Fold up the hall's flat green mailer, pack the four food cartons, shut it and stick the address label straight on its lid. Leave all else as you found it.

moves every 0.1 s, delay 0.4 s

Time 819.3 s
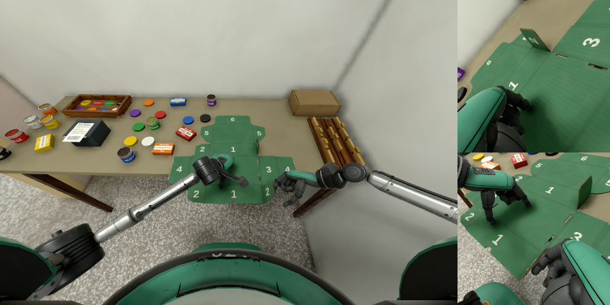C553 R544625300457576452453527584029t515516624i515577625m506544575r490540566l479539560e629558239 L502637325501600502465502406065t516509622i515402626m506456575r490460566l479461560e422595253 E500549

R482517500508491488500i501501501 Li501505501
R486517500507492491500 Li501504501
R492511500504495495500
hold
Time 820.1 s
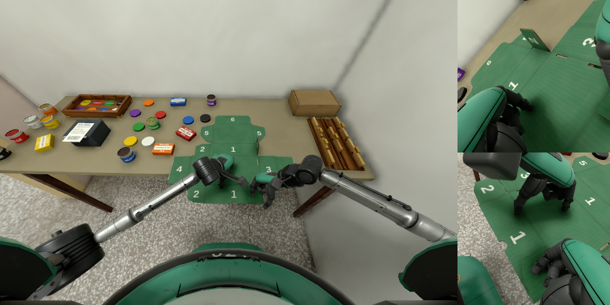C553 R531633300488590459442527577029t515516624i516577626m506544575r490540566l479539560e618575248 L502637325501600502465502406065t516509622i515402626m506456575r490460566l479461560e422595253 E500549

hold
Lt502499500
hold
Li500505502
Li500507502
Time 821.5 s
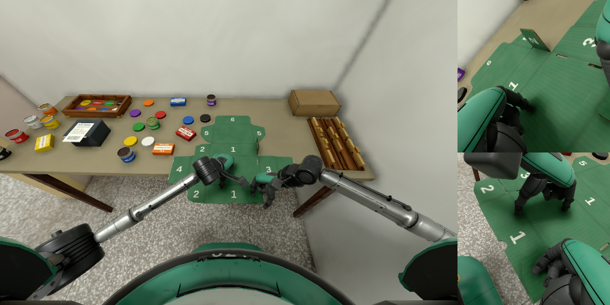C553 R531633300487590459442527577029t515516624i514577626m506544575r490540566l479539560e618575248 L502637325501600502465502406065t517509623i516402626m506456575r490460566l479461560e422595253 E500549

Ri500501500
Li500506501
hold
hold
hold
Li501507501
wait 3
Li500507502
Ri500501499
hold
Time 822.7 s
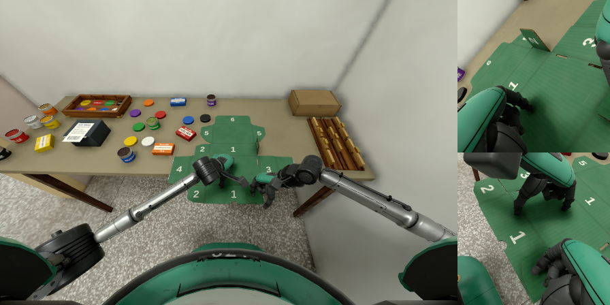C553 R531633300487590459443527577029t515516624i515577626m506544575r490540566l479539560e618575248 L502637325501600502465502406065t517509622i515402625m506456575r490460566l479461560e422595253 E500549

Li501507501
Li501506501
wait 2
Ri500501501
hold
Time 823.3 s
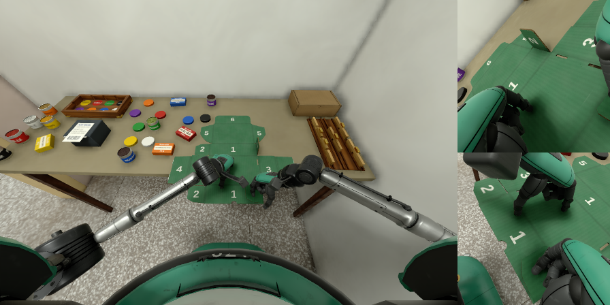C553 R531633300487590459443527577029t515516624i515577625m506544575r490540566l479539560e618575248 L502637325501600502465502406065t517509622i515402626m506456575r490460566l479461560e422595253 E500549

hold
Ri501501500
hold
R500491501t500495500i500507500 L498497499
R500472501501500499500t500490500i500514500 L497482499498500500500e495495507
R499463502502500499500t500485500i500521499 L491472503497499497500t499501501
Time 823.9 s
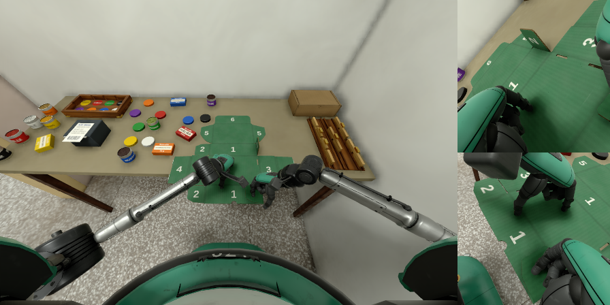C553 R531633300487590459443527577029t515516624i515577625m506544575r490540566l479539560e618575248 L502637325501600502465502406065t517509622i515402626m506456575r490460566l479461560e422595253 E500549

R498470504503501499500t500483500i500519499 L480477507495498492500t497503500i499491498
R497481506504502498500t500482499i500514498 L469487510492497488500t497503500i499488497
R497488507506502497500t501486499i500508499 L464492511491497486500i499489497
R496491508506502497500 L462495512491497485500
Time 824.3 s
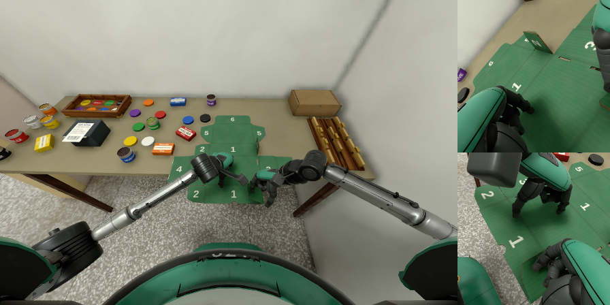C553 R531622300488591461443525578050t515505625i515595625m506544575r490540566l479539560e619572249 L499630326504600499466501406063t517509623i516408627m506456575r490460566l479461560e420594255 E500549

R497492508506502498500 L462496513491497484500
R497492508506502498500t500499500 L462496513490496484500i500499500
R497491508507503498500 L462496512490496484500
R496493509507503497500 L463497512491497484500
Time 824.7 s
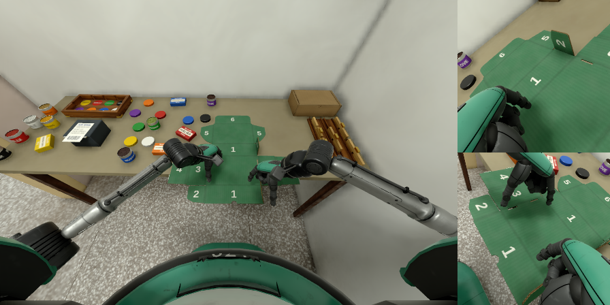C553 R530618303490594468446522581072t515488623i515606624m506544575r490540566l479539560e619572251 L487627329522597489469496405071t515512623i515396624m506456575r490460566l479461560e408588251 E500549

R494497511507503497500 L465499513492497486500
R490504515508504497500 L469502514493497489500
R486512520509505496500 L474506516495498492500
R482521524509506496500 L479510518497499495500
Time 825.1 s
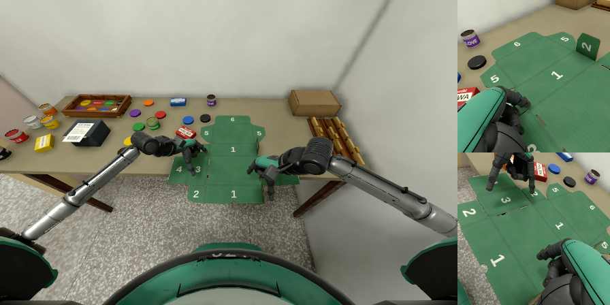C553 R528614308493598480451514586072t515487623i515606624m506544575r490540566l479539560e617574252 L469625335548585478473490404072t515512623i515394624m506456575r490460566l479461560e400582248 E500549

R480528526509507496500 L483513519
R481531523508507496500 L487513517
R485530517507505497500 L491512512500500500500
R491529510505502498500e487509500 L495510506
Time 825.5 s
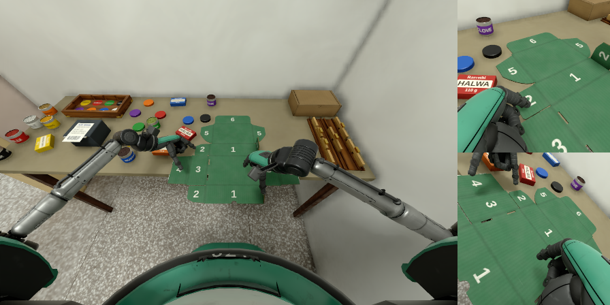C553 R523619316496599491457507590072t515488623i515606624m506544575r490540566l479539560e609581256 L460627341557578474474487404071t515512623i515394624m506456575r490460566l479461560e400581250 E500549

R497528504502501499500e494505498 L498508502
R500522501 L500505500
R501512499 L501503500
hold
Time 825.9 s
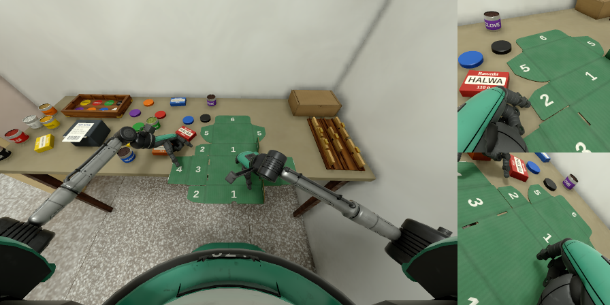C553 R517633324500600500464500593072t515488623i515606624m506544575r490540566l479539560e600588257 L455632346557578474474487404071t515512623i515394624m506456575r490460566l479461560e404583254 E500549

hold
hold
Rt500501500i500499500
hold
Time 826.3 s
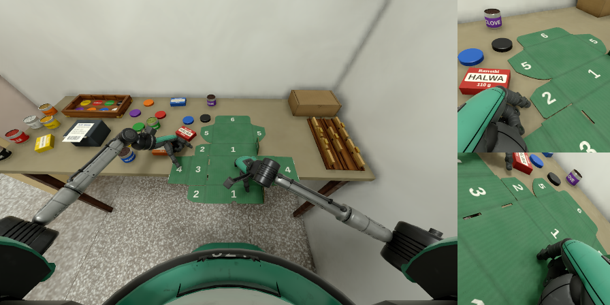C553 R516637325500600501464499593073t515487623i515606623m506544575r490540566l479539560e599589256 L455633346557578474474487404071t515512623i515394624m506456575r490460566l479461560e404583254 E500549

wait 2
R501502499502500500500
R501502497508500500500i500498501
R501503495513500500500
R500503495515500500500
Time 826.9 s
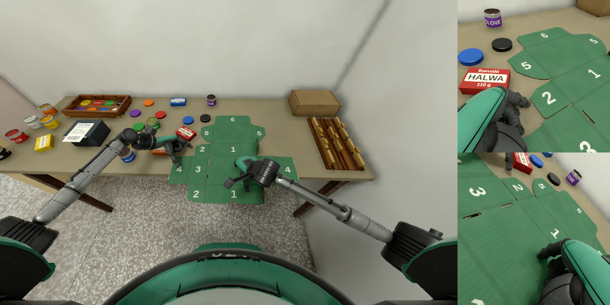C553 R516637325500600501464499593073t515488623i515606623m506544575r490540566l479539560e599589256 L455633346557578474474487404071t515512623i515394624m506456575r490460566l479461560e404583254 E500549

R500503495516500500500t500501500i500498500
R500504495516500499500
R500504496513500499500t500500499i500498500
R500503498507500500500t500497498i500497501
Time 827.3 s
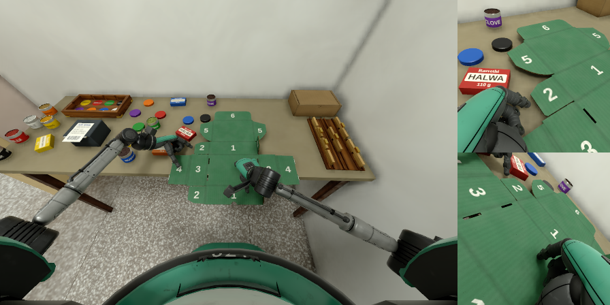C553 R516638324500598520464481592072t515488623i515606624m506544575r490540566l479539560e600590251 L455633346557578474474487404071t515512623i515394624m506456575r490460566l479461560e404583254 E500549

Rt500496498i500495502
R501501500501500500500i501494502
Rt501497499i501494502
Ri501495501
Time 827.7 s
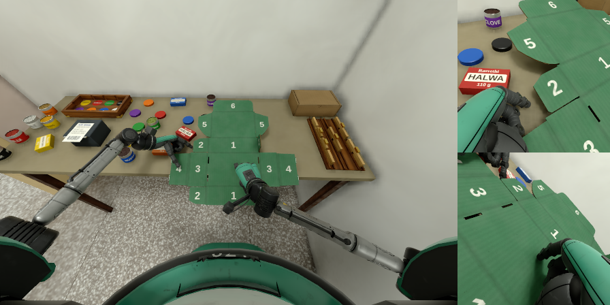C553 R516638323500594534464468588071t515488622i515604623m506544575r490540566l479539560e601592244 L455633346557578474474487404071t515512623i515394624m506456575r490460566l479461560e404583254 E500549

Ri500495501
R501502500t500499500
R501503500i500496501
hold
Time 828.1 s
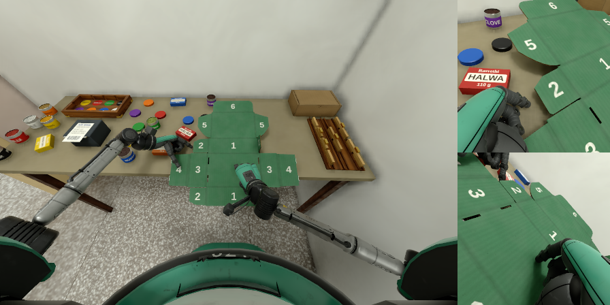C553 R516638324500594535464467587073t515484620i516599625m506544575r490540566l479539560e601592244 L455633346557578474474487404071t515512623i515394624m506456575r490460566l479461560e404583254 E500549

Ri500496501
hold
L504497499
Ri500496501 L512493498
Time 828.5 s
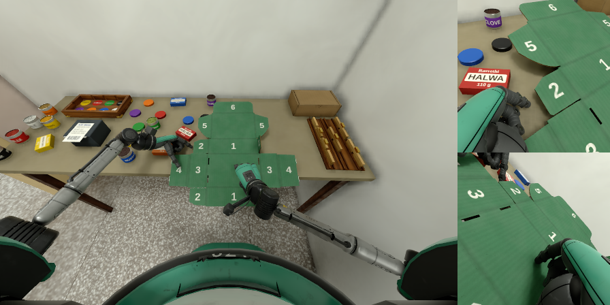C553 R516638324500593536464467587073t515483620i516598626m506544575r490540566l479539560e601592244 L455633346557578474474487404071t515512623i515394624m506456575r490460566l479461560e404583254 E500549

L515489496
Ri500496501 L513484494500499500500
L510481493500497500500
L511478492500497499500
R501503501495500500500 L514482494499497499500i502500500
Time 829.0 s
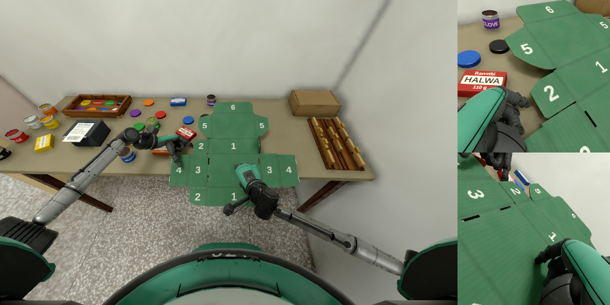C553 R516638324500593536464467587073t515482620i515597626m506544575r490540566l479539560e601592244 L459631345557578474474487404071t515512623i515394624m506456575r490460566l479461560e404583254 E500549

R502502503488500500500t500501501 L518490499496496498500
R502502504484500500500i502498501 L521498505494496498500
R502502505481500500500i502499500 L522503509493496498500i501501501
R501503505482500500500t500503501 L524506509493497501500i501501501
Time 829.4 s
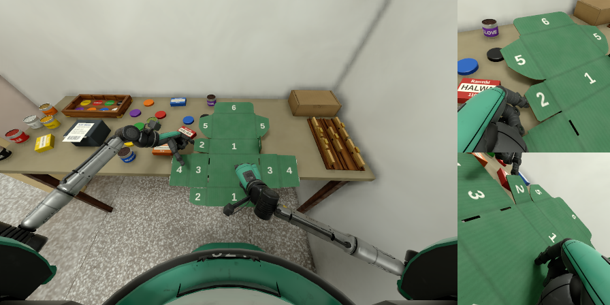C553 R516638324500594534464469588073t515482620i514596626m506544575r490540566l479539560e601592245 L464623343559578476479487403072t515512623i514394623m506456575r490460566l479461560e401582251 E500549

R501504504484500499500i501500500 L527509508495499504500
R501504501489500499500t499504501i501501500 L529511505498501509500
R502506500 L530512503501503514500i501501500
Rt500503502 L528515502503504515500
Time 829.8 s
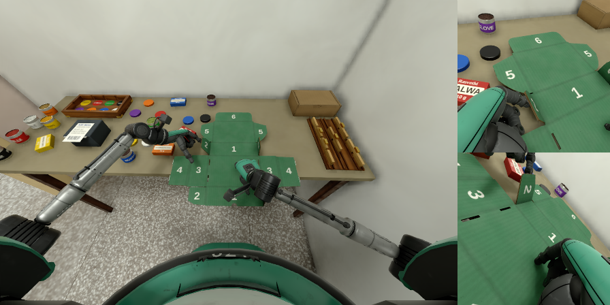C553 R516637325499600508464492593075t515480619i515596626m506544575r490540566l479539560e600590253 L475623345561574472484476404072t515512623i515394624m506456575r490460566l479461560e407584257 E500549

R501507500497500499500t501504503 L522519501503504514500
Ri501501500 L513516500502503510500i500497499
L505508501501501505500i500495498
L501502501
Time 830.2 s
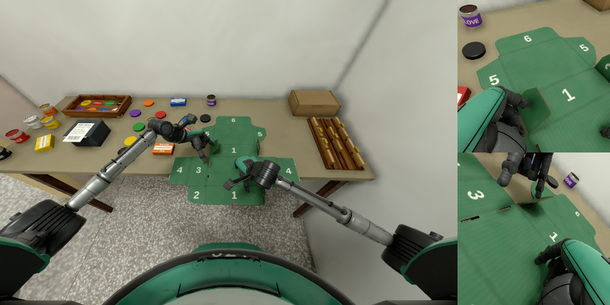C553 R516637325499600504464496593071t514485621i515596626m506544575r490540566l479539560e599590255 L485629347547583471485475404070t515512623i516398625m506456575r490460566l479461560e414585265 E500549

Rt501503501 Li500494498
Ri502501500 Li500493497
Rt501504501 Li500493497
Ri502502499 Li500494498
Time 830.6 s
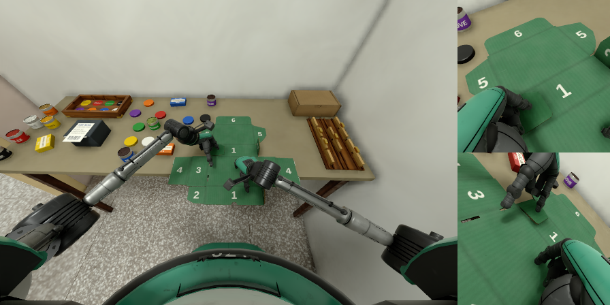C553 R516637325499600503464497593069t515486622i515597626m506544575r490540566l479539560e599590256 L488633347538588472485475404070t515512623i516398625m506456575r490460566l479461560e418586267 E500549

hold
hold
Rt500503501i501501500
Ri501500501 Li499497499
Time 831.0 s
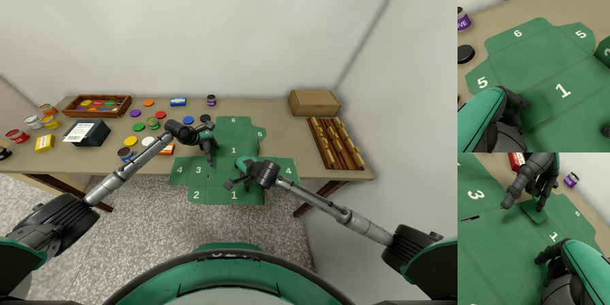C553 R516637325499600503464497593069t515487623i516597626m506544575r490540566l479539560e599590256 L488633347538588472485475404071t515512623i516396624m506456575r490460566l479461560e418586267 E500549

Rt500504501i501499501
Ri501498501 Li499499499
hold
Li499500500
Li499501500
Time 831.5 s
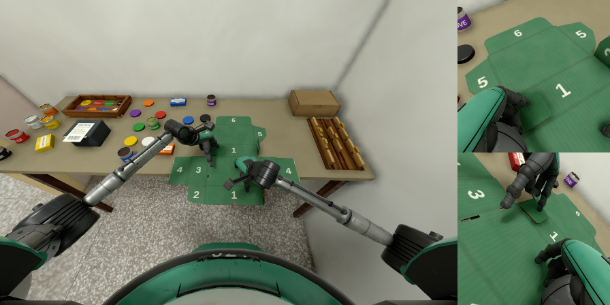C553 R516637325499600503464497593068t515487623i515598626m506544575r490540566l479539560e599590256 L488633347538588472485475404073t515512623i516392623m506456575r490460566l479461560e417586267 E500549

hold
L500493501499500500500t500490501i499513503
L500474502498500500500t500485501i499519503
L498459499497501499500t500484501i500520502
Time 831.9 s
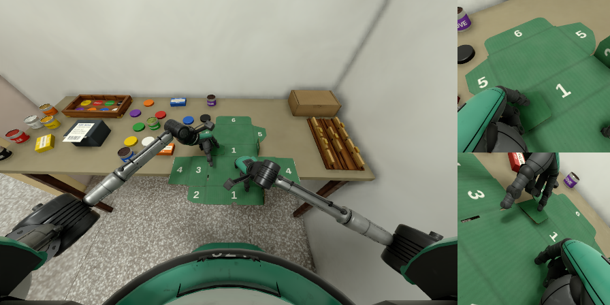C553 R516637325499600503464497593067t515488623i515597626m506544575r490540566l479539560e599590256 L488633347538588472485475404073t515512623i515391622m506456575r490460566l479461560e417586267 E500549

Rt501504500i502500500 L493459491497502497500t500486500i501514500e484488501
L486470481498503494500t500486500i501512500
Ri501500500 L477485469498504491500i500509500m500500499
Rt500503501 L471497461497504489500t500499500i500502500m500500499
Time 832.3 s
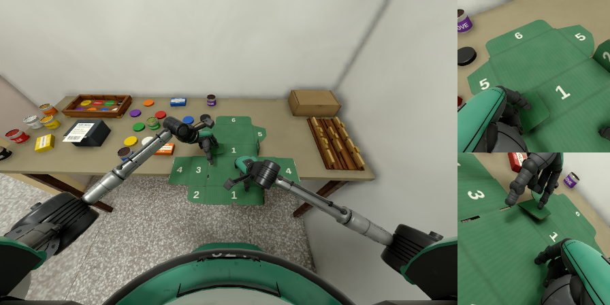C553 R516637325499600503464497593067t515488623i515597626m506544575r490540566l479539560e599590255 L488623346539587470485474405050t515498624i515410625m506456575r490460566l479461560e416584269 E500549

R501507500 L469505458498503489500t500497500i500503500m501500500
L469511457499501489500t501490499i501511499m500500499r500500499
Rt500502500 L470518458500499489500t500501500i500501500m500500501r500500501
L470522459501498489500t500499500i500502500r500500501
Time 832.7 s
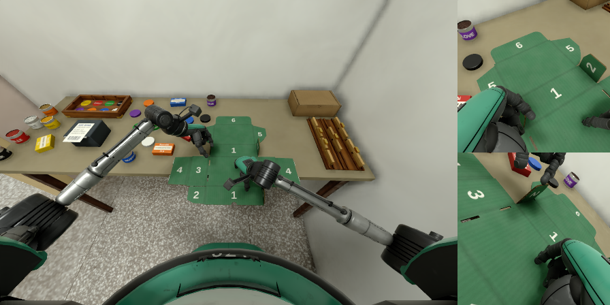C553 R516637325499600503464497593065t515490623i516597626m506544575r490540566l479539560e599590256 L480615334547582466477474406032t515486624i515421625m506456574r490460566l479461560e403581258 E500549

L470525459502497490500t499503501i499496501m500500501
Rt500502501 L473526461502496491500
Ri501499500 L478528465501496492500
L483530472501497493500
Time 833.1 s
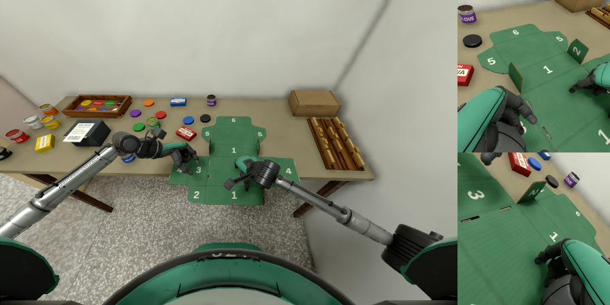C553 R516637325499600503464497593065t515491623i515597626m506544575r490540566l479539560e599590256 L469619317558575467474478406027t515482624i516426625m506456574r490460566l479461559e390573235 E500549

Rt500501500i501499501 L490531480502498496500
Ri501498501 L496532487502498498500
L501534491502499499500
L503529495
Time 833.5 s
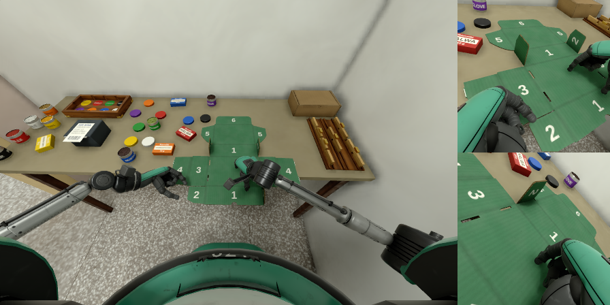C553 R516637325499600503464497593065t515491623i515597626m506544575r490540566l479539560e599590256 L459630302568568473477484404029t515484625i515423626m506456575r490460567l479461559e386565220 E500549

Ri501499500 L502516498
L501505500500500500500
hold
hold
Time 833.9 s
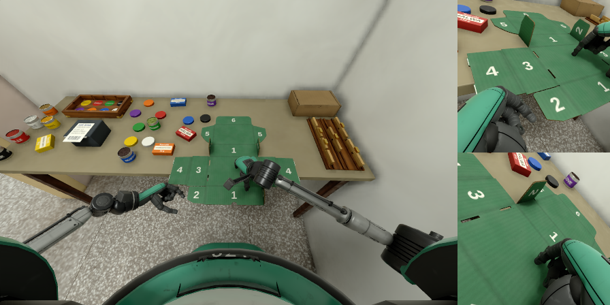C553 R516637325499600503464497593065t515491623i515597626m506544575r490540566l479539560e599590256 L458644296571566477479488403029t515484625i515423626m506456575r490460567l479461559e392574214 E500549

hold
hold
L499500502
hold
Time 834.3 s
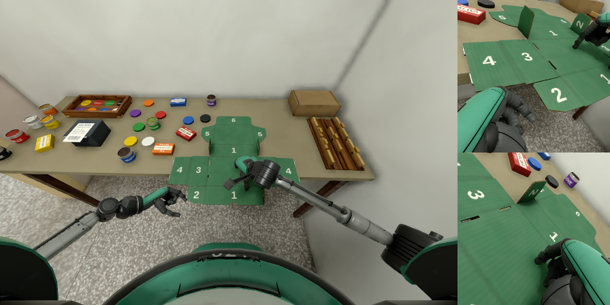C553 R516637325499600503464497593065t515491623i516597626m506544575r490540566l479539560e599590256 L458646296571566477479489403029t515484625i515423626m506456575r490460567l479461559e393574214 E500549

hold
hold
Ri501498501
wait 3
Ri501499500
Ri501500500
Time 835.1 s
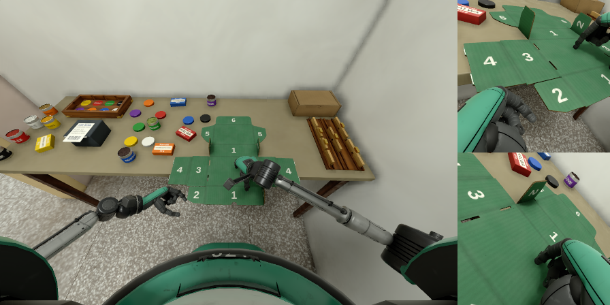C553 R516637325499600503464497593065t515491623i515597626m506544575r490540566l479539560e599590256 L458646296571566477479489403029t515484625i515423626m506456575r490460567l479461559e393574214 E500549

L502498501
Ri501500500 L508492500500499500500
Ri501501500 L513486500500500501500
L511482501499503502500
L508480503497506503500
Rt501501500 L508477505496509504500
Ri501501500 L511475506495511505500
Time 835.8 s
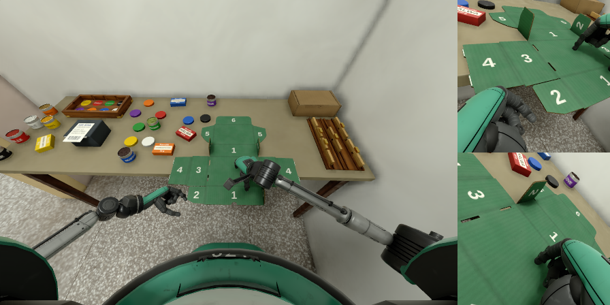C553 R516637325499600503464497593065t515491623i515597626m506544575r490540566l479539560e599590256 L460644296571566478480489403029t515484625i515423626m506456575r490460567l479461559e391572214 E500549

L518474506494512507500
Rt503501500i501501499 L523476506494512509500i501496500
L527482505498511510500
Rt504500500i501501499 L529489502502511510500i501497500
